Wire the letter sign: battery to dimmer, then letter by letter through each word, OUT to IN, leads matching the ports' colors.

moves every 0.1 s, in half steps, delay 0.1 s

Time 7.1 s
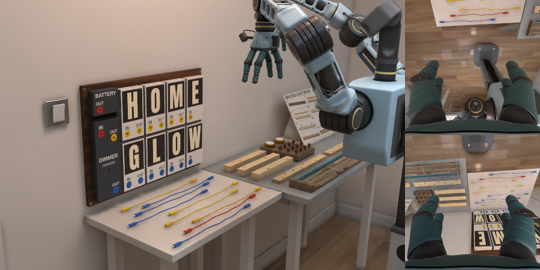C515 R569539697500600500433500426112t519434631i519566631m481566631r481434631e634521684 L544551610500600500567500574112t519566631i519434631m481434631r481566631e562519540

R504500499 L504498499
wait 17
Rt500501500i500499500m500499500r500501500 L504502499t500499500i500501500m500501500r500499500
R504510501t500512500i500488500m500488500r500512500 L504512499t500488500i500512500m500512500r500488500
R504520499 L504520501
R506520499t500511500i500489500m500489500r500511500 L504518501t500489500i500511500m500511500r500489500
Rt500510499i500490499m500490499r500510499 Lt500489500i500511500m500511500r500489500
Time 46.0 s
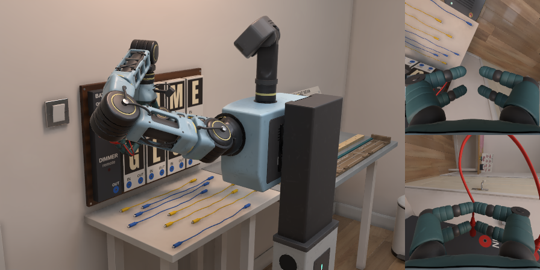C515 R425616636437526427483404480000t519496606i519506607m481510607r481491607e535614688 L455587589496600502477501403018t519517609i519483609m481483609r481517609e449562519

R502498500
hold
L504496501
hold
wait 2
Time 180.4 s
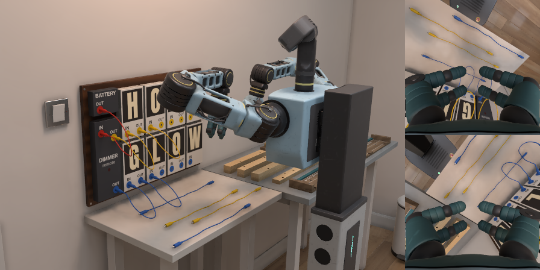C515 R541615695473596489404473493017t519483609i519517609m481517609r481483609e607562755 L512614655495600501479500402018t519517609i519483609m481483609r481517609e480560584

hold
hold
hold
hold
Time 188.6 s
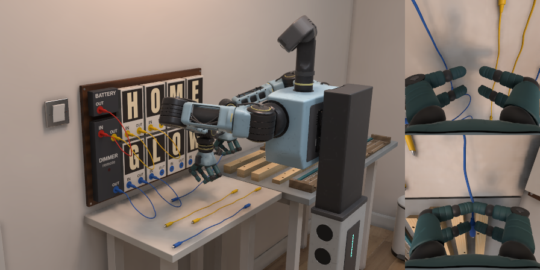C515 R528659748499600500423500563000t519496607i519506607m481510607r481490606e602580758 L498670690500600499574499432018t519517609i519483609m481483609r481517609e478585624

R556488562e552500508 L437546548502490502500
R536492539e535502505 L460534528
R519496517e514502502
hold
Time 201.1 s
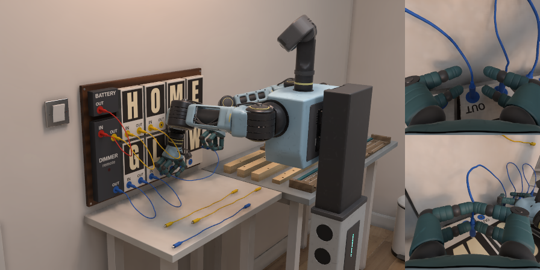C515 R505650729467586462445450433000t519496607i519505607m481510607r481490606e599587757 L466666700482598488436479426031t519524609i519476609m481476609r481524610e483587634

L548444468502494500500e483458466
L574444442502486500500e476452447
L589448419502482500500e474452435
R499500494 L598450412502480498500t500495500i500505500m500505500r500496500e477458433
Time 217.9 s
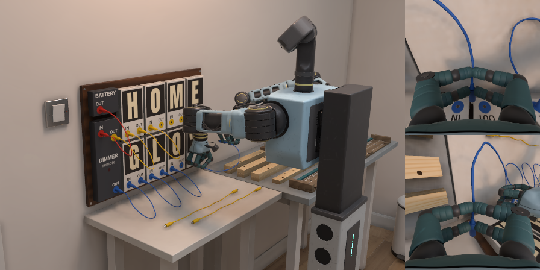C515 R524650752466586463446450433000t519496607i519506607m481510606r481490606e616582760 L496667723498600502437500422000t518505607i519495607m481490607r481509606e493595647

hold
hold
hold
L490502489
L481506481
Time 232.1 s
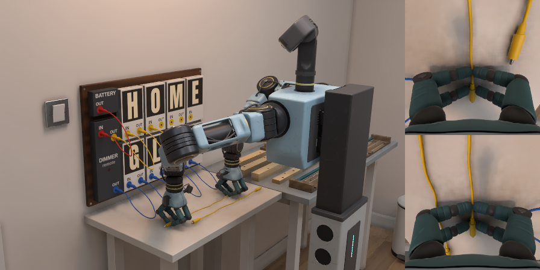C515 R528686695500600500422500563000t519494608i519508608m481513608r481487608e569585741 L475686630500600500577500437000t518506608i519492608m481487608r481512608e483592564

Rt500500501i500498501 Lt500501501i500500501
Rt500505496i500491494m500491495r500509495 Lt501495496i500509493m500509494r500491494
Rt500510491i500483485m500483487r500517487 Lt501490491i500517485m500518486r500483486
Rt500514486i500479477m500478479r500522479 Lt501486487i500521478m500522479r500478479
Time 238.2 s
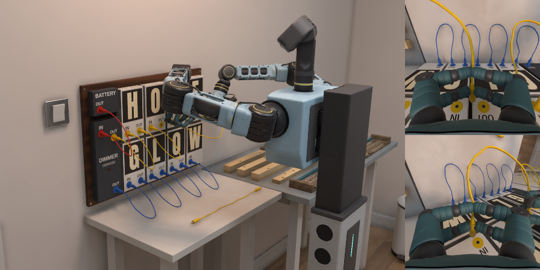C515 R505617728467586462446450433000t519496606i519506607m481510606r481490606e600570756 L476617699497600502436500423000t519504607i519494607m481490606r481510606e478571621

L469508483
L472506490
L478504499500502500500
L484500504
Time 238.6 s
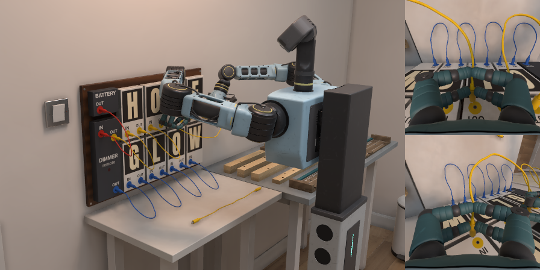C515 R505617728467586462446450433000t519496606i519506607m481510606r481490606e600570756 L471619696499600501435500424000t519504607i519494607m481490606r481510606e478572620

L487498508
L487498510500500502500
L487498510503500504500
L485500510
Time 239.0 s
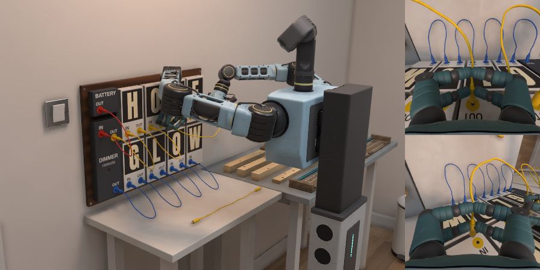C515 R505617728467586462446450433000t519496606i519506607m481510606r481490606e600570756 L468619698498600501435500424000t519504607i519494607m481490606r481510606e478572622

L485500510505500505500
L483500511e506494511
L482500513
L484500513502500502500
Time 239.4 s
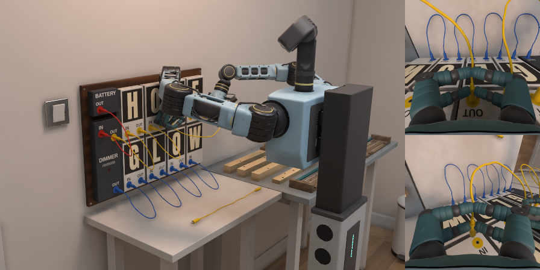C515 R506616728467586462446450433000t519496606i519506607m481510606r481490606e600570756 L466619700496600503435500424000t519504607i519494607m481490606r481510606e479572623

L489500508
hold
hold
hold
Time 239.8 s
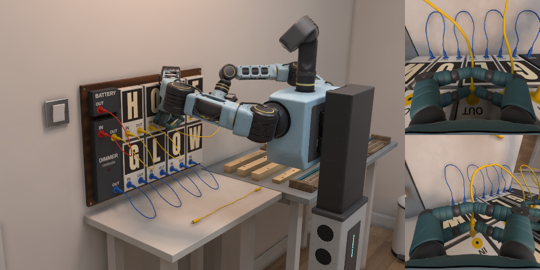C515 R506616728467586462446450433000t519496606i519506607m481510606r481490606e600570756 L466619700495600504435500424000t519504607i519494607m481490606r481510606e479572623

hold
L498500500
L503500495r500481483
L505498495t500493493i500514487m500514488r500486489
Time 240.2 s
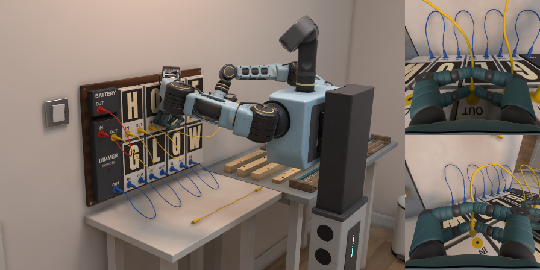C515 R505617728467586462446450433000t519496606i519506607m481510606r481490606e600570756 L466619700495600505435500424000t519504607i519494607m481490606r481510606e479572622

Lt500504499i500500497m500503497r500498498
Lt500513502i500490501m500493502r500507502
Lt500514503i500487503m500492503r500509503
Lt500512503i500487503m500492503r500509503
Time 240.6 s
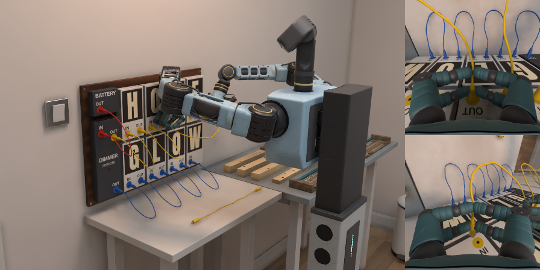C515 R505617729467586462446450433000t519496606i519506607m481510606r481490606e600570756 L466619700495600504435500424010t519514608i519488607m481486608r481514608e479571622

Lt500505501i500494502m500495502r500505502
Lt500501500m500498500r500501500
Lt500505500i500494500m500494500r500505500
L502492498
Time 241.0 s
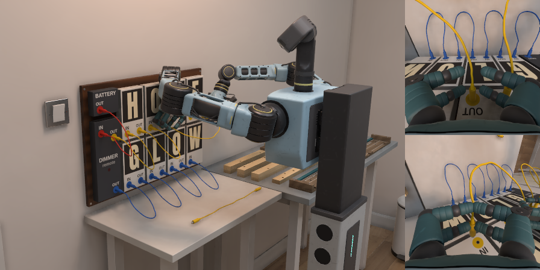C515 R505617728467586462446450433000t519496606i519506607m481510606r481490606e600570756 L466619700495600504435500424023t519520609i519481609m481481609r481519609e479571622

L503482495i500495500
L509464493
L518452485500498500500
L543450465500494500500
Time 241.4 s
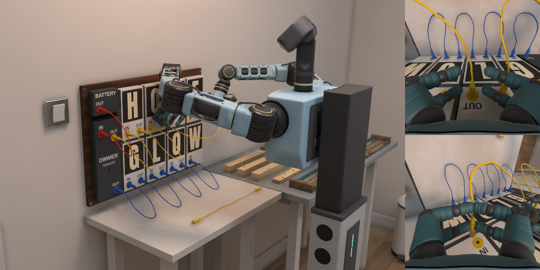C515 R505617728467586462446450433000t519496606i519506607m481510606r481490606e600570756 L467614699495600504435500424032t519524609i519476609m481476610r481524609e479570621

L570456445500488500500
L586462430500482500500e491478441
L593466423500480498500e493478440
R502498498502500500500 L595474420499478496500e495480442
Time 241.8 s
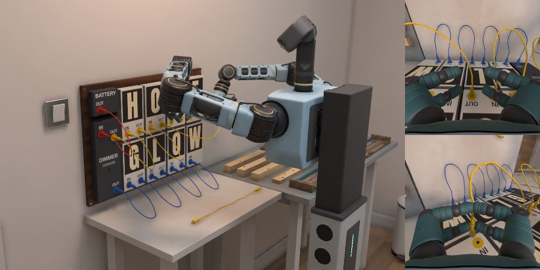C515 R505617728467586462446450433000t519496606i519506607m481510606r481490606e600570756 L480607689494600504442500419032t519524609i519476609m481476610r481524609e477566611

R499500496 L595480419499476496500t500495500i500505500m500504500r500495500
R486502486 L588488415497474496500
R471504472 L581494410497472496500t500495500i500505500m500505500r500495500
R453506457e449492482 L568506404497472496500t500500499i500501499m500501499r500499499
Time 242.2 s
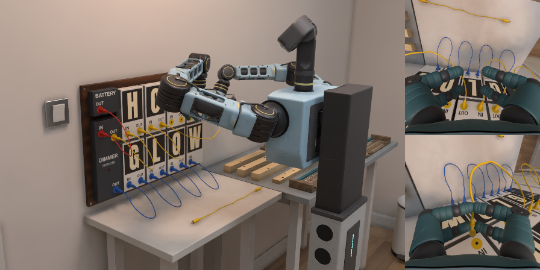C515 R503617727467587463445450433000t519496606i519506607m481510606r481490606e598570755 L495604675494600504455501411023t519520609i519480609m481479609r481520609e477564601

R441508444e437492475 L551518401499472496500t500496497i500506496m500507496r500494496
R434510437e426494469 L533530400499474496500t500498500i500502500m500503500r500498500
R431510434e421500464 L517538402497476496500t500496498i500506497m500506497r500494497
R434510439e427504463 L506542408497478496500t500493496i500511494m500510494r500489494
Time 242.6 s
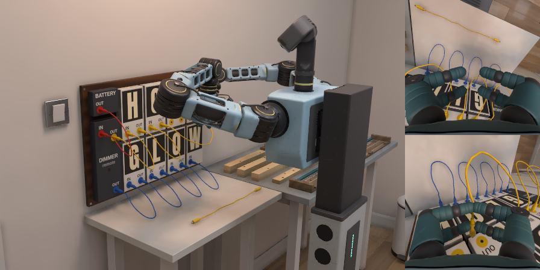C515 R492619717468587463445451432000t519496606i519506607m481510606r481490606e586569750 L502609658495600503469502405017t519517608i519484608m481484608r481516608e477567586

R443510446500502502500e438506465 L502538421498482498500t500500501i500499501m500499501r500501501
R464506465e460504476 L502526447498488498500
R483502482
hold
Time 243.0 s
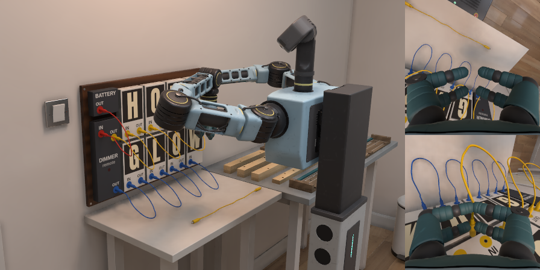C515 R484620709467587463445451433000t519496606i519506607m481510606r481490606e578569746 L502614648496600503477502403016t519516609i519484608m481484608r481515608e479571576

L504500499m500499501
L502500500500500500500
hold
hold
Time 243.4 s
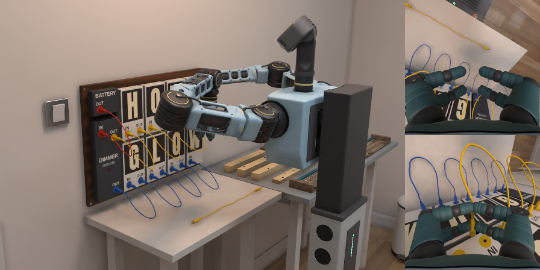C515 R484620710467587463445450433000t519496606i519506607m481510606r481490606e578569746 L502614648496600502477501403018t519517609i519483608m481483609r481517609e479571575

hold
L504498501
R506498501
L504498501
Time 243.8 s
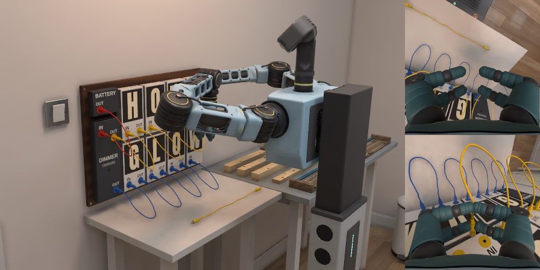C515 R484620710467587463445450433000t519496606i519506607m481510606r481490606e578569746 L502614648496600502477501403018t519517609i519483608m481483609r481517609e479571575

hold
hold
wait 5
R495494491
R483492482
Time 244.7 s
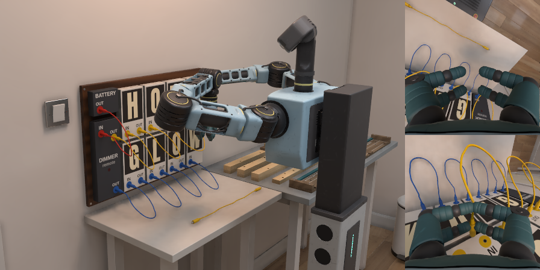C515 R484620709467587463445450433000t519496606i519505607m481510606r481490606e578569746 L502614648496600502477501403018t519517609i519483608m481483609r481517609e479571576

R475490480
R471490482
R472492492
R478494499
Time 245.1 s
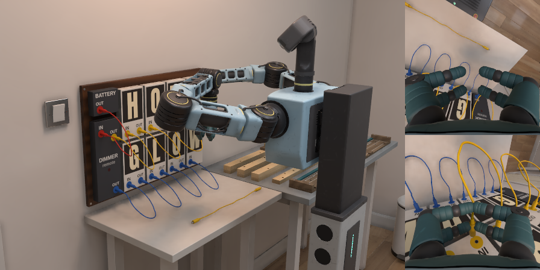C515 R479619707467587463445450433000t519496606i519505607m481510606r481490606e573569742 L502614648496600502477501403018t519517609i519483608m481483609r481517609e479571576

R485496506498502500500
R489498510 L504498501
R490498512500502502500
R488500514
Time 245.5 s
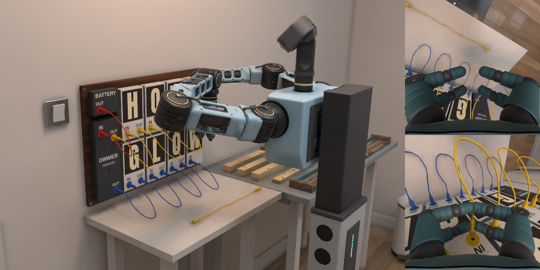C515 R476618708467587463445450433000t519496606i519505607m481510606r481490606e571571740 L502614648496600502477501403018t519517609i519483608m481483609r481517609e479571576

R488500514503502504500
R488500514503502504500
R486500516503502504500
R483500521503502504500
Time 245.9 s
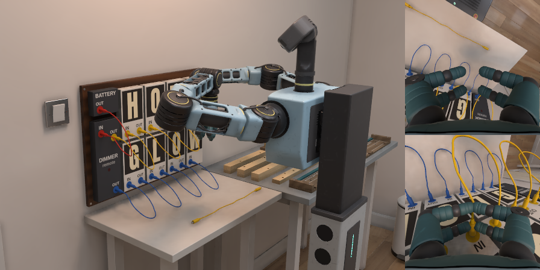C515 R474618709465587464445450433000t519496606i519505607m481510606r481490606e569571739 L503614647496600502477501403018t519517609i519483608m481483609r481517609e479571576

hold
hold
hold
hold
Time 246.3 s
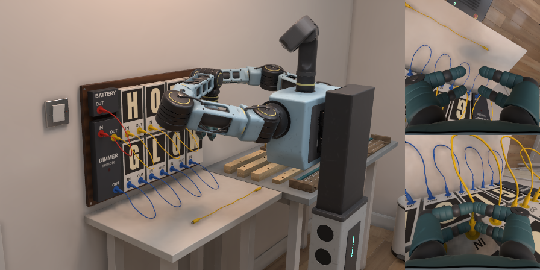C515 R473618710464586465445450433000t519496606i519505607m481510607r481490606e569572739 L503614647496600502477501403018t519517609i519483608m481483609r481517609e479571576

hold
hold
hold
hold
hold
hold
Ri500481481
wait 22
R499498506 L493518505500492500500
R504498499m500481482r500519482e504488501 L489536506500482498500
R506498497t500507493i500487487m500486488r500514488 L485558506500472498500
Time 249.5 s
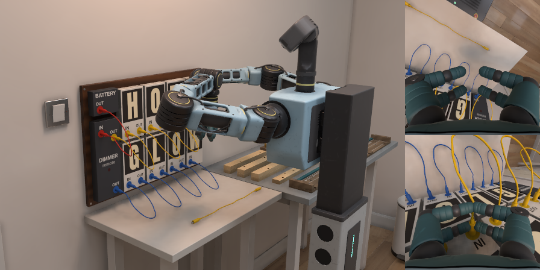C515 R473618710463586465445450433000t519496606i519505607m481510607r481490606e569571739 L502616648496600502481501402018t519517609i519483608m481483609r481517609e479572576

Rt500498499i500498497m500496497r500505497 L483570507500464498500
R508492501t500482503i500517502m500513502r500487502 L483580505500460500500
R511484504t500481503i500520502m500515502r500485502 L483584505500456500500e496522501
R521468507t500481502i500520502m500516502r500484502 L482586503500456500500
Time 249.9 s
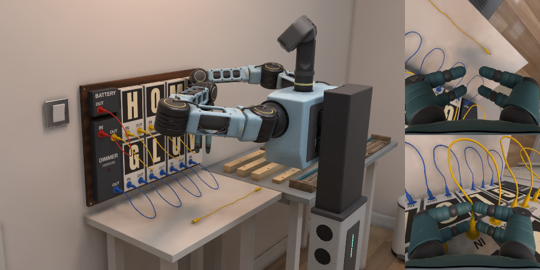C515 R474617710464586465445450433016t519483609i519515608m481517608r481483608e570569740 L498630649497600501504501400018t519517609i519483609m481483609r481517609e478577576

R536456509500502498500t500499500i500503501m500501501r500499501 L484586500502456500500
R563458502499514494500t500505500i500496500m500495500r500505500 L489586496502456500500
R590466496500528490500r500507500 L494588489502456500500
R608474491500538486500i500496500e584448533 L501588482500454498500
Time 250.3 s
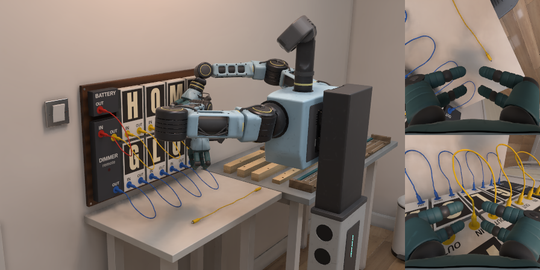C515 R483611711463587468439451437021t519482609i519519609m481519609r481481609e578564744 L495645649498600500530501405018t519517609i519483609m481483609r481517609e478582575

R616478488500542484500e585446525 L506588475500454498500
R615482484497542482500e582450518 L508588470500454498500
R612488481497542482500e577456510 L507588469502456500500
R609496473499542482500 L507586469502456500500
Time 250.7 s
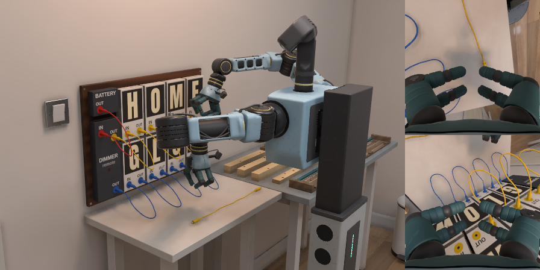C515 R502608709464590477422457455018t519482609i519517609m481517609r481483609e594555748 L496661644499600500555500417018t519517609i519483609m481483609r481517609e479587572

R608504467499544480500 L507584469500458500500
R607510459499544480500 L506576471500460498500
R604516455497544482500e547468491 L504566475500466500500
R598526456499542482500e539468488 L503544483500478500500
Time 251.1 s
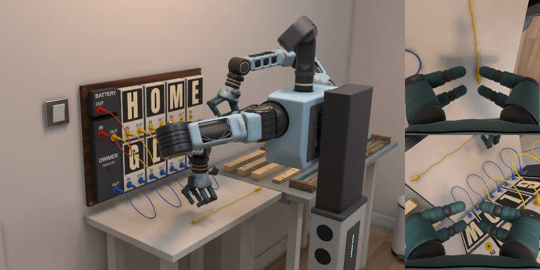C515 R520609703468594485409465478018t519482609i519517609m481517609r481483609e604549748 L497675639500600500574500432018t519517609i519483609m481483609r481517609e480592570

R591536462499542482500e526472488
R577554472499542482500e510480488 L502506498502496500500
R562572484497542482500e495488491 L502500500
R548590495497542482500e478494491
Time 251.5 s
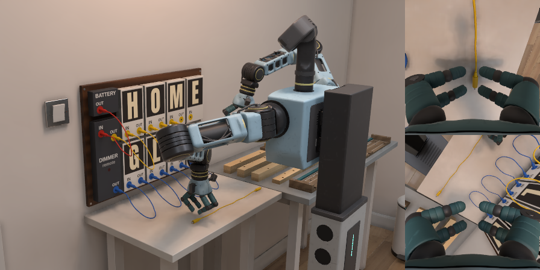C515 R533618698474596492403475502018t519482609i519517609m481517609r481483609e607545746 L497678638500600500577500436018t519517609i519483609m481483609r481517609e480593570

R540602500499542482500
R535608505499542482500
R533610505500542484500
R531610507500542484500e438514491
